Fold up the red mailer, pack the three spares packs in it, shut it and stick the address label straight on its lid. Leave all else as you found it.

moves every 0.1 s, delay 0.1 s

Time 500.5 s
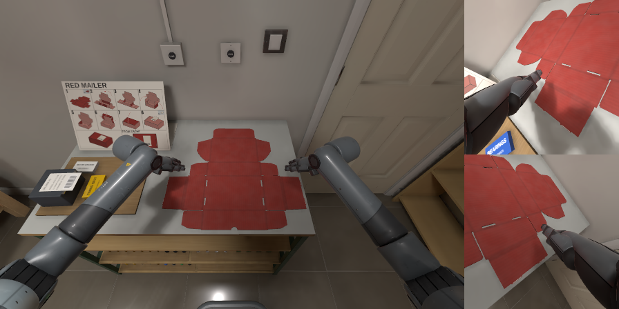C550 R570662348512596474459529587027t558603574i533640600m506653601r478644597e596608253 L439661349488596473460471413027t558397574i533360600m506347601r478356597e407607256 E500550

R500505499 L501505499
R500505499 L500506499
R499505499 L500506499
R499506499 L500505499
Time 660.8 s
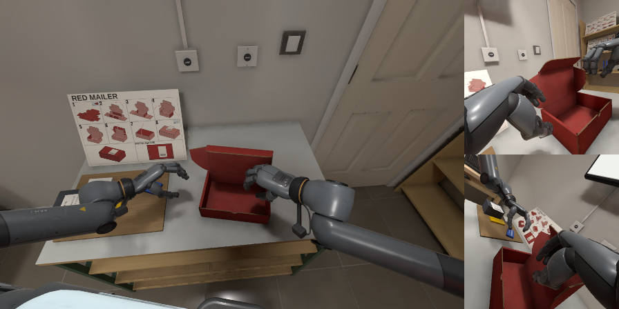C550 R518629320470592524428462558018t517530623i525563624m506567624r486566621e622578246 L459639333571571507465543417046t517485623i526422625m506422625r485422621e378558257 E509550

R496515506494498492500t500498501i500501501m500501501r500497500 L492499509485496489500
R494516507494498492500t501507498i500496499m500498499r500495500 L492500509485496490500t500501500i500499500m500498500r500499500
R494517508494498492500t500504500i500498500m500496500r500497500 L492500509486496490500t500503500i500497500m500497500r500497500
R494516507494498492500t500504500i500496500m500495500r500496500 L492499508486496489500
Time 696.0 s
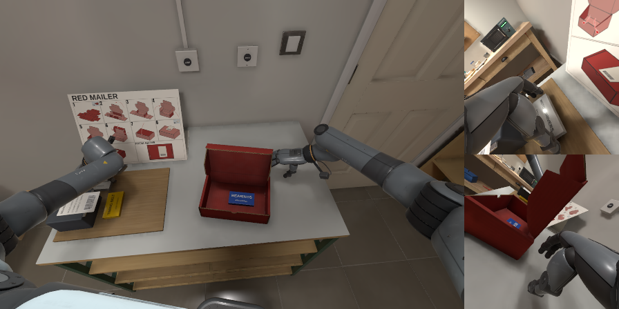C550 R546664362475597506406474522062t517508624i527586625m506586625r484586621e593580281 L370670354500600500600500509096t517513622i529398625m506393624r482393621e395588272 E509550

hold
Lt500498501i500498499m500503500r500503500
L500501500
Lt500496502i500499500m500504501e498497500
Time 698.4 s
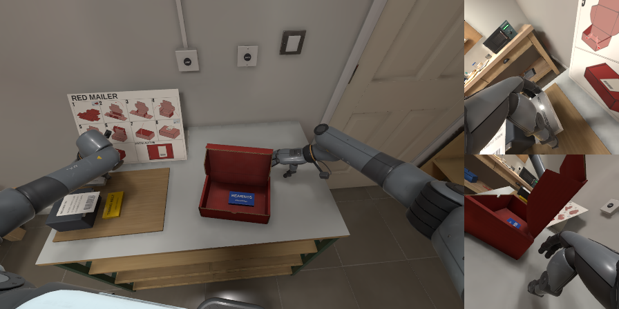C550 R546664362475597506406474522062t517508624i527586625m506586625r484586621e594580281 L370661354500600500600500509087t516505624i528403625m506401625r483403621e391583270 E509550

L500484500
L500469500
L500462500e488480495
L501464499500502500500t502481503e488478495
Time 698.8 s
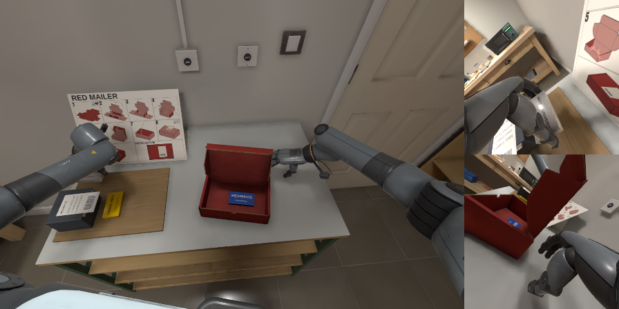C550 R546664362475597506406474522062t517508624i527586625m506586625r484586621e594580281 L370650354500600501600500509087t516505624i528403625m506401624r483403621e387578268 E509550

L509476496500508500500e489483491
L517490494499514500500
L520496493499518500500
L520496493500519500500
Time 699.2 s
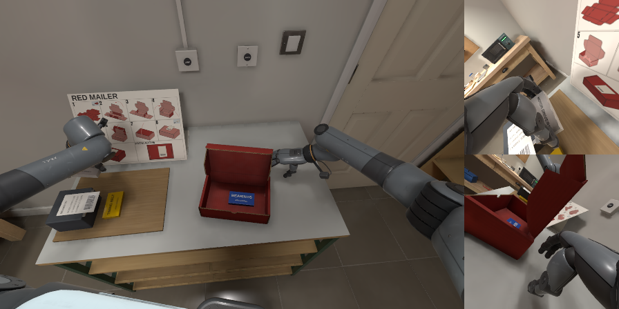C550 R546664362475597506406474522062t517508624i527586625m506586625r484586621e594580281 L376643352499600500600501490087t517505624i528403625m506401624r483403621e383571263 E509550

L521497492500519499500
L520497492500517499500
L512498495500510500500
hold
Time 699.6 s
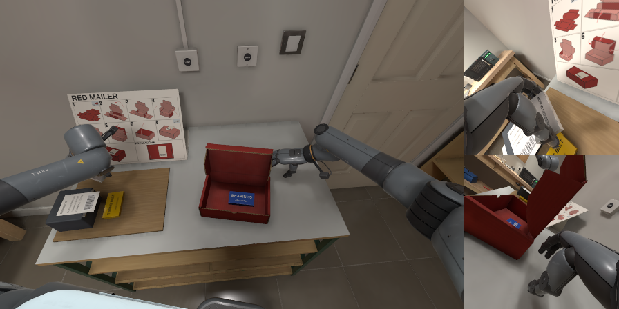C550 R546664362475597506406474522062t517508624i527586625m506586625r484586621e593580282 L384642350499600501595501468087t517505624i528403625m506401624r483403621e380566258 E509550

hold
hold
hold
hold
L509498497500508500500
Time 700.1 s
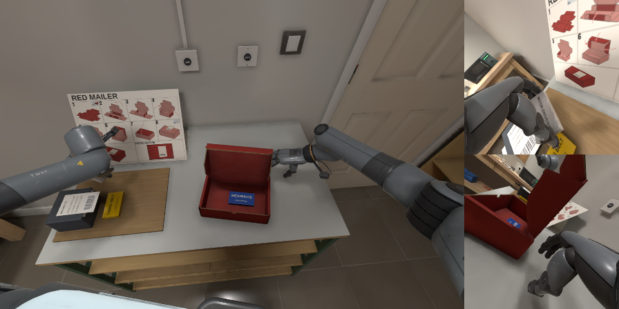C550 R546664362475597506406474522062t517508624i527586625m506586625r484586621e594580281 L384642350500600500595500467087t517505624i528403625m506401624r483403621e380566258 E509550

L517497494500516500500
L520496492500518500500
L521496492500518499500
L521497492500519499500e496480493
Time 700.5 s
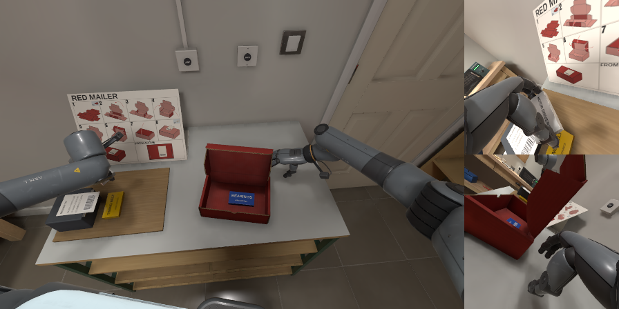C550 R546664362475597506406474522062t517508624i527586625m506586625r484586621e594580281 L392641347500600500583500445087t517505624i528403625m506401624r483403621e378560254 E509550

L521497492500519500500e497480495
L521498492500518500500e498483496
R500500500 L520499493500518499500e498485497
L520500493500518499500e498485497
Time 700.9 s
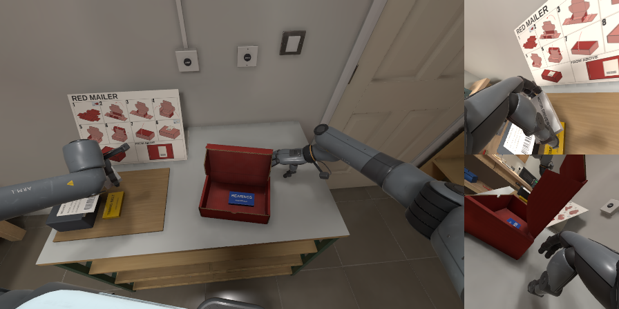C550 R546664362475597506406474522062t517508624i527586625m506586625r484586621e593581281 L400640344499600500567501426087t517505624i528403625m506401624r483403621e377553252 E509550

L520500492500518500500t501482503i499514502r500504501
L521500492500519500500
L521500493500519499500
L520499493500518499500i499514502r499502500
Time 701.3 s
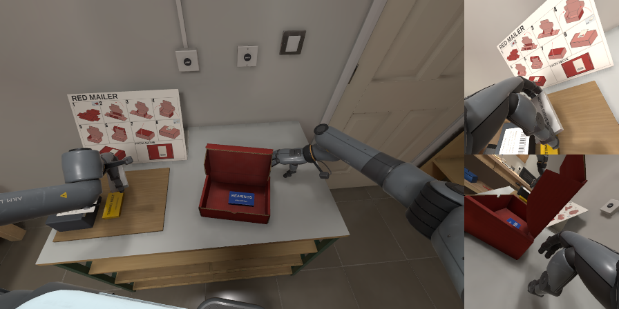C550 R546664362475597506406474522062t517508624i527586625m506586625r484586621e593580281 L409640341499600501543501410087t517506624i528403625m506402624r483403621e376547251 E509550

L520499493500518500500
L520500492500518500500
L521500492500518499500
L521500493500518499500t501482503i499514501r499503501
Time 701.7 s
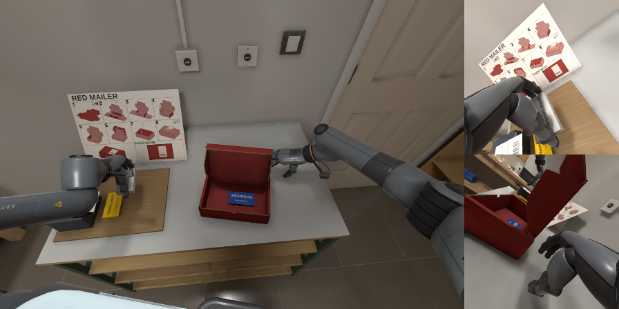C550 R546664362475597506406474522062t517508624i527586625m506586625r484586621e593580281 L418640338500600501517501401087t517506624i528403625m506402624r483403621e377544251 E509550

L520500493500519500500
L520499493500518500500
L521499493500518500500i500514502r499502500
L521500493500518499500
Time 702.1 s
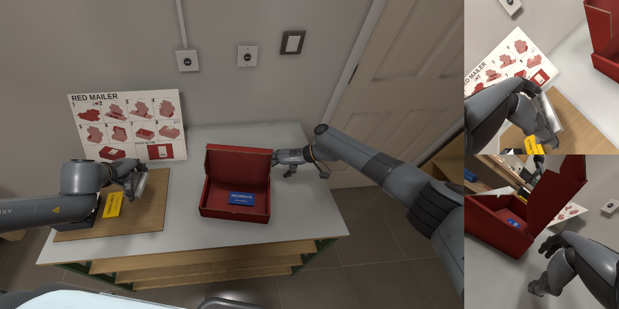C550 R546664362475597506406474522062t517508624i527586625m506586625r484586621e593580281 L427640335499600501489501401087t517506624i528403625m506402624r483403622e377542251 E509550

L520500493500518499500
L520499493500518500500
L520500492500519500500
L521500492500519499500
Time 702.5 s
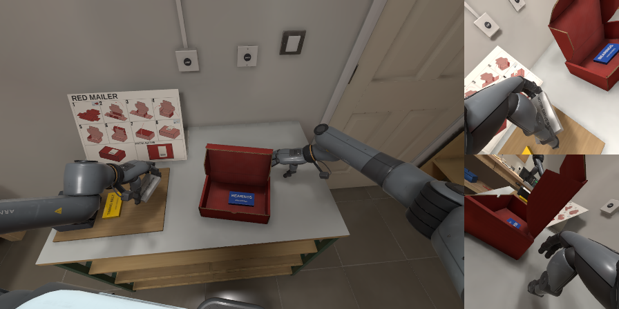C550 R546664362475597506406474522062t517508624i527586625m506586625r484586621e593580281 L436640331499600501462500408087t517506624i528403625m506402624r483403621e377543253 E509550

L521500492500518499500
L525502492500518500500
L529505490500519500500
L532507488500519500500
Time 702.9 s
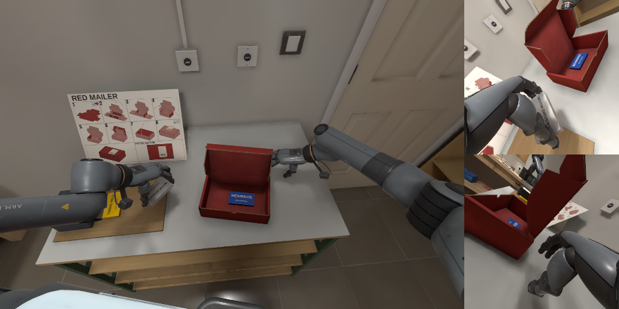C550 R546664362475597506406474522062t517508624i527586625m506586625r484586621e593580281 L446641328500600501437501422087t517506624i528403625m506402624r483403621e377546256 E509550

L534508488500518500500i500514501r499503500
L537508489500516500500i500514501r499503500
L540507491500515500500
L545505493500512500500t501483503i500514502r499503501
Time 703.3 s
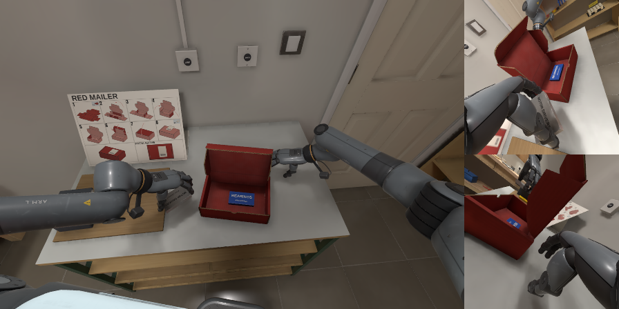C550 R546664362475597506406474522062t517508624i527586625m506586625r484586621e594580281 L462645323500600501419500441087t517506624i528403625m506402624r483404621e379556262 E509550

L550503495500509500500i500514502r499503501
L552502496500507500500i500514502r499503501
L552502497500507500500i500514501r499502500
L553502497500507500500i500514501r499502500
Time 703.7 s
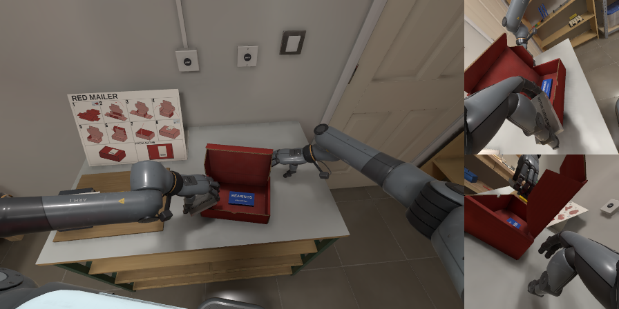C550 R546664362475597506406474522062t517508624i527586625m506586625r484586621e593580281 L483647321500600500412500453087t517506624i528403625m506402624r483404622e387574272 E509550

L552503498500507499500i500514501r499502500e531530527
L547504502500507499500i500514502r499502500
L540505510501506500500i500514502r499502500
L526509527i500514502r499502500
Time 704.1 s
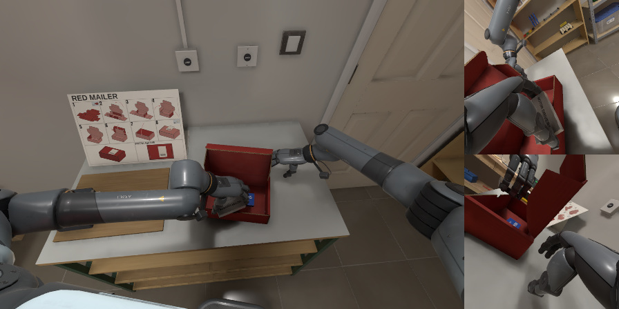C550 R546664362475597506406474522062t517508624i527586625m506586625r484586621e593580281 L505649321500600500407500463087t517506624i528403625m506402624r483403621e401585284 E509550

L512516540i500514501r499503500
L504531533500500499500i500514501r499503501
L500542518i500514501r499503501
L499534506i500514502r499503501
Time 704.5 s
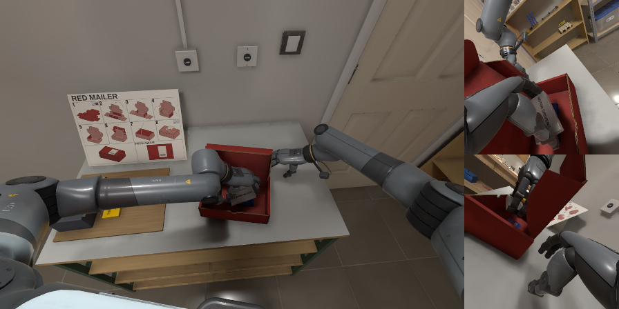C550 R546664362475597506406474522062t517508624i527586625m506586625r484586621e593580281 L511659334499600500407499464087t517506624i528403625m506402624r483404621e410589289 E509550

L499519501i500514502r499502500
L499512499i500514502r499501500
L499511499i500514501r499501500
L499507500i500514501r499502500
